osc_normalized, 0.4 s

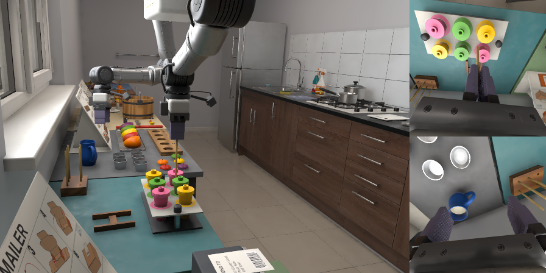R 244 -182 985, 1 15 -99, 18 97 15, 94. L 52 284 1032, 0 0 -100, 9 100 0, 5. Base. Camera 265 1199 1262, -30 -92 -24, -95 30 4

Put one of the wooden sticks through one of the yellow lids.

[0.000, 0.000, 0.000, 0.000, 0.000, 0.000, -1.00, -0.116, 0.096, -0.075, 0.000, 0.000, 0.000, 1.00, 0.000, 0.000, 0.000]
